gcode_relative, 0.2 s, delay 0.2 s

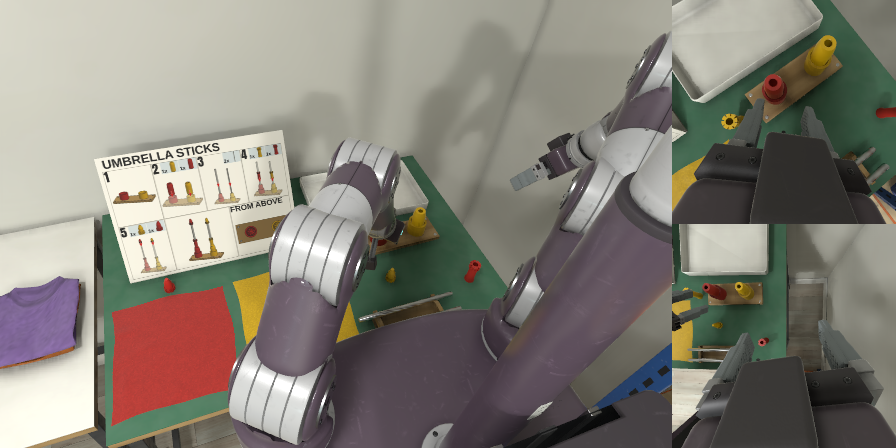R 390 -457 1051, 49 9 -87, 17 -99 0, 94. L 483 -166 868, 47 -39 -79, -71 -70 -7, 54. Base. Camera -156 227 1680, 63 -26 -74, -33 -94 5

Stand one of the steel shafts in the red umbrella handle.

T2 G91 G1 X-23.5 Y2.8 Z-3.1 A4.8 B2.8 C-5.4 S54.4
